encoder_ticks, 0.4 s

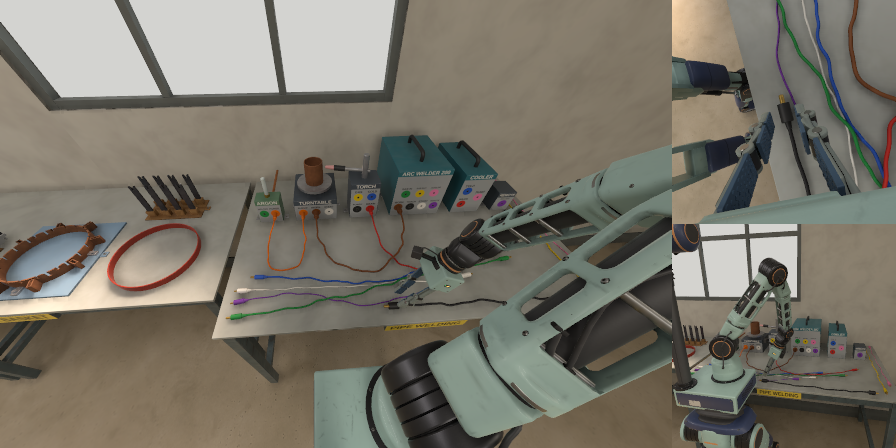R joints 75 33 41 135 -1 35 -124, 295 -91 856, 1 42 -91, 100 -3 -1, 32. Torso joints 344. Base. Head -4 46. Camera 0 130 1482, 69 -5 -72, -7 -100 0
2903,2420,2511,3580,2039,2442,638,32,344,0,0,2048,2002,2571

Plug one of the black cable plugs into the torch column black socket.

2879,2500,2448,3553,1982,2400,628,28,344,0,0,2048,2003,2570
